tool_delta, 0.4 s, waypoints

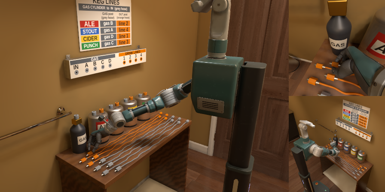R -288 690 1115, -30 80 -52, -76 13 64, 12, tips 15 27 124, 15 66 125, 6 44 75, -10 40 66, -21 39 60. Base. Camera 727, 0 32 95, 100 -1 0

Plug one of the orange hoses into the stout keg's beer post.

R486512518499500500499t500500500i500500500m500501500r500500500l500500500
